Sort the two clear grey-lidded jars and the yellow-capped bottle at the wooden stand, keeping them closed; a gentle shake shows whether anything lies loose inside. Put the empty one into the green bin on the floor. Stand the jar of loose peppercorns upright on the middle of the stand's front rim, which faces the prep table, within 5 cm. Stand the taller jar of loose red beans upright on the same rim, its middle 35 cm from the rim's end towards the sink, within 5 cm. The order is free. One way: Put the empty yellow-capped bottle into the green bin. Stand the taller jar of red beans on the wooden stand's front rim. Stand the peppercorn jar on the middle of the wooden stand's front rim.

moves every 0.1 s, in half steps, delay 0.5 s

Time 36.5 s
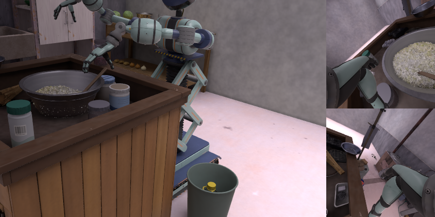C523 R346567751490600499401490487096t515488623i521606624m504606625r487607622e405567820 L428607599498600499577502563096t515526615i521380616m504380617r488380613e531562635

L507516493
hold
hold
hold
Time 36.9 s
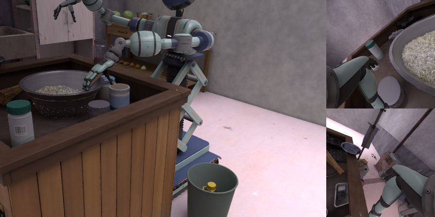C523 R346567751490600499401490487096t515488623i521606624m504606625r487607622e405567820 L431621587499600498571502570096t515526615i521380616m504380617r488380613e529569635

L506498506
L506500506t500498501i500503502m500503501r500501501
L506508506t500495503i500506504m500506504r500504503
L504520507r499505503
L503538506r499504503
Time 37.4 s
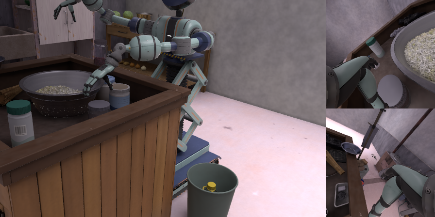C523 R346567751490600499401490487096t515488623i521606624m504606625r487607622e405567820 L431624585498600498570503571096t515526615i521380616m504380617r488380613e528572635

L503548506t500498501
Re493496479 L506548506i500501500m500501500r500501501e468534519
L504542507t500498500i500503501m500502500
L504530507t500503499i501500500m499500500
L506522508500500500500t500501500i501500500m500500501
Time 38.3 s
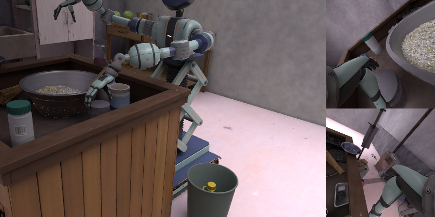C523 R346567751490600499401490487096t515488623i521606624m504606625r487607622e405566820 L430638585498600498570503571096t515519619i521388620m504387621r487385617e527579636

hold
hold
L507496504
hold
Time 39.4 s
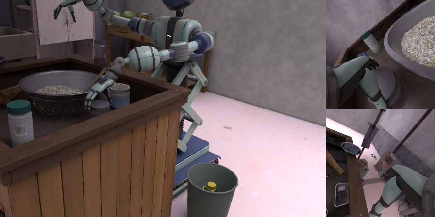C523 R346567751490600499401490487096t515488623i521606624m504606625r487607622e405566821 L431641584498600498570503571096t515520619i521386619m504386621r487385617e527580636

Lt500495503i500505503m500505503r500505503
Li500505503m500505502r500505502
Lt500496502i500506503m500506501r500506501
Lt500494502i500505502m500505500r500505500
Lt500499500i500499500m500504500r500505500
Lm500505500r500505500
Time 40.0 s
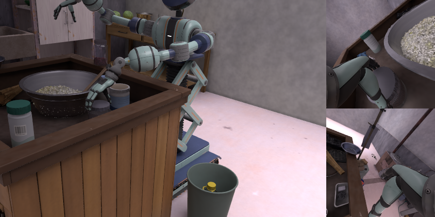C523 R346567751490600499401490487096t515488623i521606624m504606625r487607622e405566821 L431641584498600498570503571096t515515621i521391622m504391624r487390620e527580636

Lm500505500r500505500
Lt500496502i500501500m500499500r500502500
Lt501480506i500509503m500503501
Lt501463506i499518505m500508501
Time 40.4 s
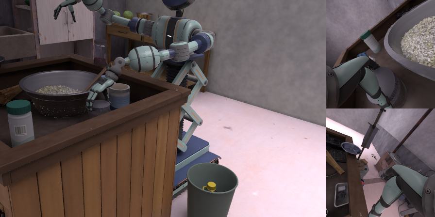C523 R346567751490600499401490487096t515488623i521606624m504606625r487607622e405566821 L431641584498600498570503571096t515513623i521395624m504398625r487397622e527580636

Lt501472505i499514504m500508500
L506492506t500475504m500509500
L504480504i499515504m500510500
L504458504t500475503i499516504
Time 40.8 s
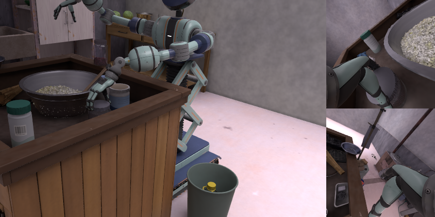C523 R346567751490600499401490487096t515488623i521606624m504606625r487607622e405566821 L431641584498600498570503571096t515514622i521394624m504399625r487402622e527580636

L506434506t500473503i499517504m501511500
L507416507t500472503
L504404507t499471503i499518504m501511500
L504400507e469464520
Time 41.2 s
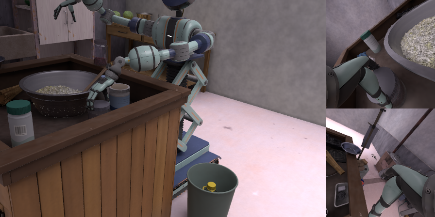C523 R346567751490600499401490487096t515488623i521606624m504606625r487607622e405566820 L431640585498600498570502571096t515509624i521395624m504399626r487402622e527580636

L506398506t500469503i499519504m501512500e463462523
L507396507e463464526
L509398508t501467503i499520504m501513500e462468530
L510402510t501465503i499521504m501514500e461470532
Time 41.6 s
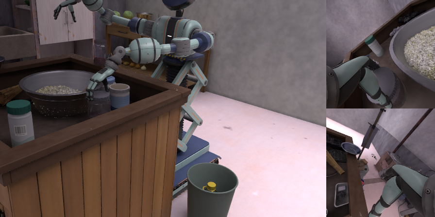C523 R346567751490600499401490487096t515488623i521606624m504606625r487607622e405566820 L431623584498600498570503571095t515508624i521396625m504399626r487402622e528572635

L513412513
L513428515t501463502i499522504m500515500
L513448513t501462502
L510490510t501460502i498523504
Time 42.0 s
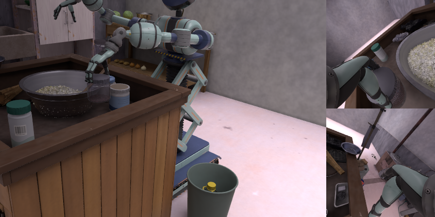C523 R346567751490600499401490487096t515488623i521606624m504606625r487607622e405566821 L431604585498600498570503571095t514508624i521396625m504399626r487402622e527564637

L509544506
L507540504t501459501i498525504m501517500
L506478503
L506462506
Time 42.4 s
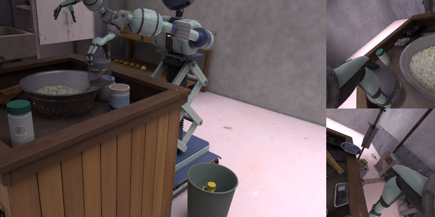C523 R346567751490600499401490487096t515488623i521606624m504606625r487607622e405566821 L432587586498600498570503571094t514507624i522397625m504399626r487401622e526555640

L506518511
L506532508
L507480501
L507446504
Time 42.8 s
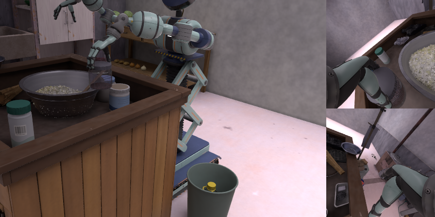C523 R346567751490600499401490487096t515488623i521606624m504606625r487607622e405566821 L433591586498600498570502571094t514507624i521397625m503399626r487401622e528557638

L506462511
L506488511
hold
hold
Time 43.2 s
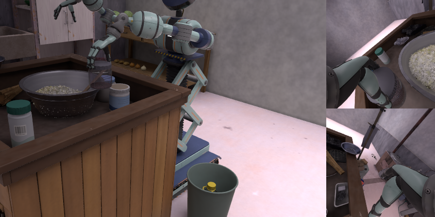C523 R346567751490600499401490487096t515488623i521606624m504606625r487607622e405566821 L433589586498600498570503571094t514507624i521396625m503399626r487401622e527556639

hold
hold
L507498510t501461502r500501500
hold
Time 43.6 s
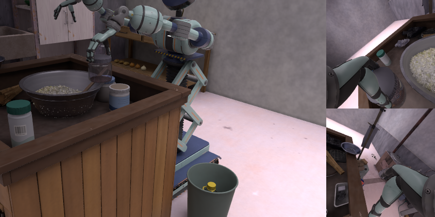C523 R346567752490600499401490487096t515488623i521606624m504606625r487607622e405566821 L432584587498600498570503571094t514507624i521396625m504399626r487401622e526554640

hold
hold
hold
L506498523500502500500e480504512
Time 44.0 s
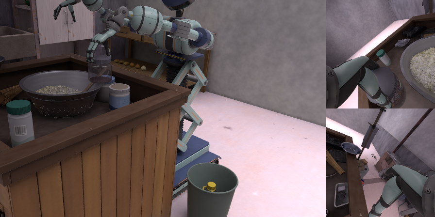C523 R346567751490600499401490487096t515488623i521606624m504606625r487607622e405566821 L432585586498600498570503571094t514507624i521396625m504399626r487401622e526554640

L507498541500504500500e497498503
L509496562499508501500
L509498582500512500500
L509500599500512500500
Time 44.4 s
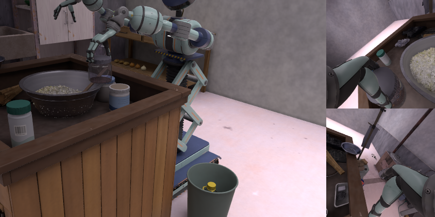C523 R346567751490600499401490487096t515488623i521606624m504606625r487607622e405566821 L432585586498600498570503571094t514508624i521397625m504399626r487402622e526554640

L508498606500514500500
L510496607500516500500e506494500
L510498607501514499500
L510498607501514499500
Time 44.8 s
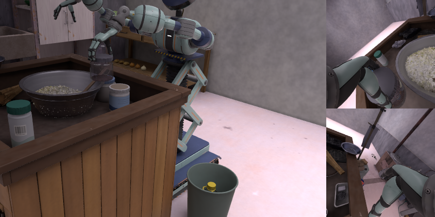C523 R346567751490600499401490487096t515488623i521606624m504606625r487607622e405566821 L433585595498600498573503568094t514508624i521397625m504399626r487402622e531552638

L510498607501514499500
L510498605501514499500
L508498606500516500500t501461502m502517500e483494509
L510498607500516500500e480492512
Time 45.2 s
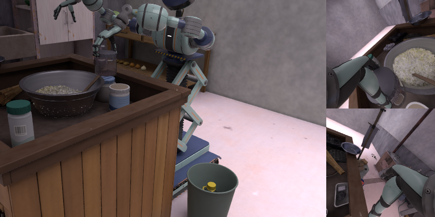C523 R346567751490600499401490487096t515488623i521606624m504606625r487607622e405566821 L434585618497600497580504560094t514508624i521397625m504399626r487402622e539549635

L511498606501514499500e476494513
L508498606501514499500e472496514
L508496606501514501500e468496516
L508498606501514501500e466496517
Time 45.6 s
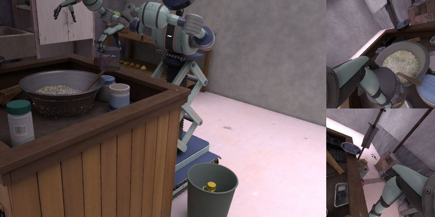C523 R346567751490600499401490487096t515488623i521606624m504606625r487607622e405566820 L436585643497600498587503550094t514508624i521397625m504399626r487402622e540545636

L510500605501516499500e463496520
L510510605501516499500
L508524598500514500500
L506548573500510500500t501462502m501517500
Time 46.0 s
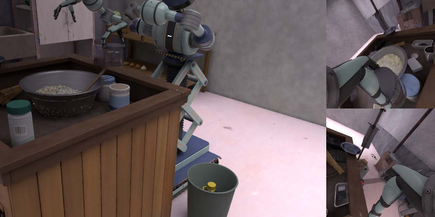C523 R346567751490600499401490487096t515488623i521606624m504606625r487607622e405566820 L437584663497600498591503541094t514507624i521397625m504399626r487402622e538542639

L505564547
L504560521
L503546508500502500500e489530492
L503532503e494524492
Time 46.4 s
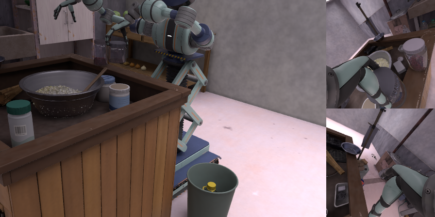C523 R346567751490600499401490487096t515488623i521606624m504606625r487607622e405566821 L438586685497600499595503531094t514507624i521397625m504399626r487402622e531539643

L503522503e496522493
L503514503
L501512501501500499500
hold
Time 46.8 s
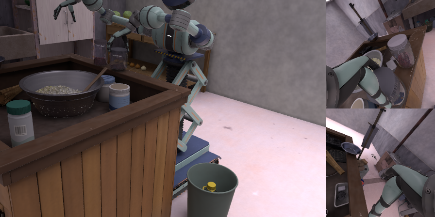C523 R346567751490600499401490487096t515488623i521606624m504606625r487607622e405566821 L439599694497600499596503527094t514507624i521397625m504399626r487402621e525544645

hold
Lt502472504i499518504m501513501
L503508500t500491502i499506502m500504501
Lt500499500i500501500m500499500r500499500
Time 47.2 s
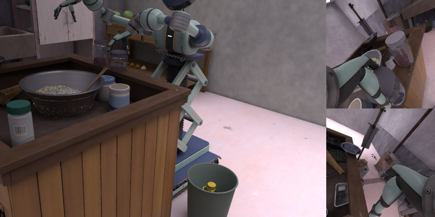C523 R347566752490599499401490487096t515488623i521606624m504606625r487607622e405566820 L439601694496600499596504527094t514507624i521397625m504399626r487402621e525545645

L504506501t500499500i500501500
L504504501t500499500i500501500m500499500r500498500
L504502501t500499500i500501500m500499500r500498500
L504492501t500501500i500498499m500497500r500496500
L504478501t501505498i500490495m500493498r500492499
L501460501t501510495i500486492m500490496r500487496
